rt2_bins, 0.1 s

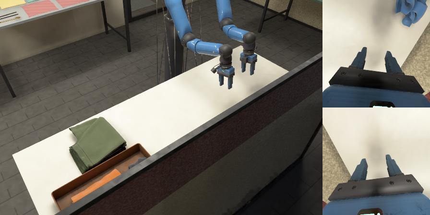R 652 -177 182, 20 2 -98, -97 -10 -20, 55. L 630 37 183, 21 1 -98, 97 9 21, 54. Base. Camera 1518 -1232 1246, -60 40 -69, 56 83 0

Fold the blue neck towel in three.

0 128 128 128 128 128 128 107 128 128 128 128 128 128 109 128 134 128
